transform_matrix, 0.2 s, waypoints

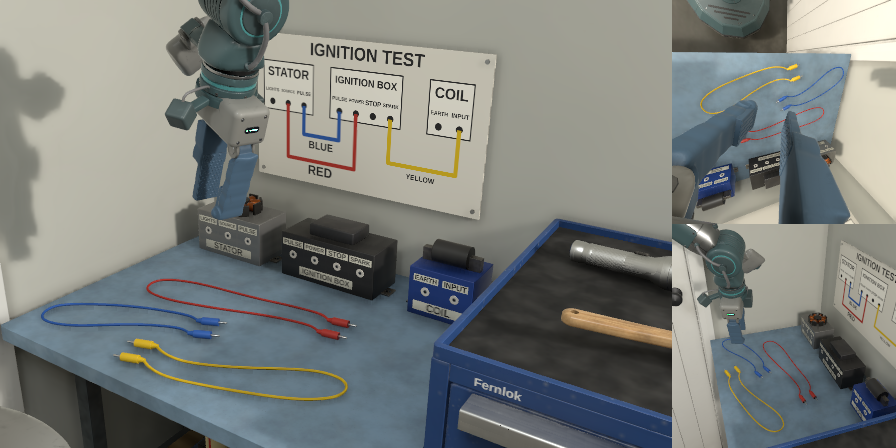R 468 85 1067, 6 33 -94, 22 92 33, 34. Base. Camera -113 -529 1351, 76 54 -36, 59 -81 3
matrix: -0.972 0.224 0.064 0.468 0.233 0.916 0.325 0.085 0.014 0.331 -0.943 1.067; gripper: 0.034
base: 0.000 0.000 0.000

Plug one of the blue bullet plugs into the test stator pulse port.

matrix: -0.903 0.398 0.160 0.477 0.426 0.792 0.438 0.109 0.048 0.464 -0.885 1.020; gripper: 0.024
base: 0.001 0.001 0.000
